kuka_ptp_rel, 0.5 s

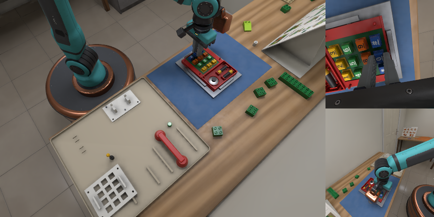R joints -22 4 107 0 69 -52, 630 234 49, 0 0 -100, -96 26 0, 14. Camera 846 -274 646, -27 33 -91, 81 59 -3

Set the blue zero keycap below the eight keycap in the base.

PTP_REL {A1 -0.02, A2 0.07, A3 0.05, A4 0.00, A5 -0.06, A6 -0.51}
GRIP(30.0)
